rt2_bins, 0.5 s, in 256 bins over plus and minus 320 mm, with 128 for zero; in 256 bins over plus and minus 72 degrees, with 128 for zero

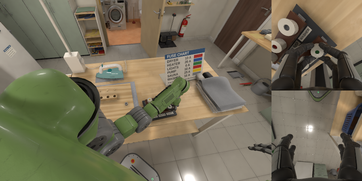R 468 -414 205, 0 1 -100, 58 81 1, 126, tips 18 -74 147, 18 74 147, -18 74 147, -18 -74 147. L 556 78 61, 0 0 -100, 3 -100 0, 11, tips 21 12 144, 18 -15 145, -18 -8 143, -18 12 144. Base. Head 37 53. Camera 93 43 777, 48 37 -80, 60 -80 0

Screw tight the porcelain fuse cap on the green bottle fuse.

0 128 128 128 128 128 128 0 128 128 128 128 128 128 128 128 128 128 128 128 128 128 128 127 128 122 255 129 132 130 128 122 131 128 123 130 128 133 130 128 128 128 128 128
